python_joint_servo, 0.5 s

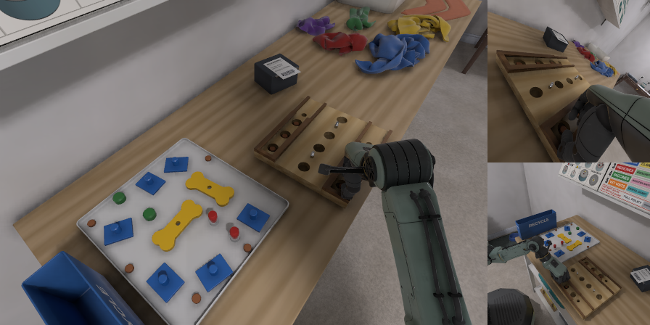R joints 37 3 115 -14 -83 20, 461 -323 33, 0 0 -100, 50 -86 0, 12, tips 22 34 129, 23 78 131, 8 53 89, -13 49 79. Torso joints 609. Base. Camera 362 101 573, 47 -42 -78, -69 -72 -3
arm.servo_j([0.643, 0.046, 2.005, -0.239, -1.444, 0.356])
arm.gripper.move(0.012)
arm.move_thumb(0.022, 0.034, 0.129)
arm.move_index(0.023, 0.078, 0.131)
arm.move_middle(0.008, 0.053, 0.089)
arm.move_ring(-0.013, 0.049, 0.079)
torso.move(0.609)
base.move(0.000, 0.000, 0.000)

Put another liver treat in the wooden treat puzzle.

arm.servo_j([0.584, 0.116, 2.034, -0.234, -1.544, 0.334])
arm.move_middle(0.008, 0.053, 0.090)
